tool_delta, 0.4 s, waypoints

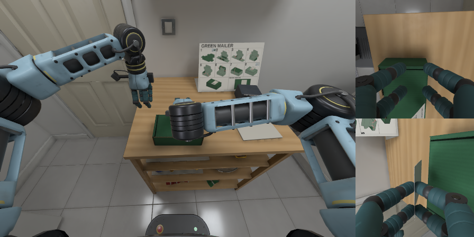R 18 316 339, 0 61 79, 1 79 -61, 0, tips 19 -6 130, 19 6 130, -19 5 130, -19 -6 130. L -133 316 385, 0 100 0, 0 0 100, 22, tips 19 19 131, 19 -19 131, -19 -19 131, -19 19 131. Base. Head 0 47. Camera 499, 0 73 68, 100 0 0

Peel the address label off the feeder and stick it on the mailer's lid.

R500518512t500509496i500488494m500488494r500516491 L500500500500500500501t500499500i500500500m500500500r500500500 E501500
